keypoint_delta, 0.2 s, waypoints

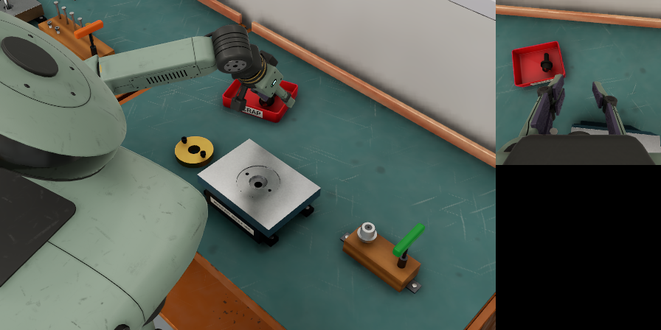R 60 853 1036, 38 81 44, 77 -1 -64, 50. Base. Camera 1006, 0 72 69, 100 1 0

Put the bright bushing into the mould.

R532491461489514483487514481
